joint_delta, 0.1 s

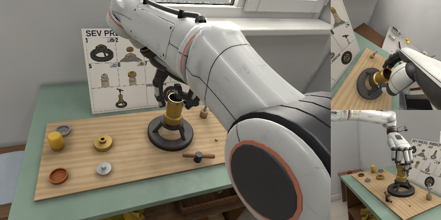R joints 0 57 40 -75 119 69, 763 -134 153, -2 0 -100, -33 -94 1, 58, tips 21 27 176, 34 106 178, 9 107 178, -14 57 89, -31 56 83. Torso joints 456. Camera 343 163 559, 64 -40 -65, -46 -88 10

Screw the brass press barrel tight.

R499430620559357525501t500500500i500501500m500500500r500500503l500501501
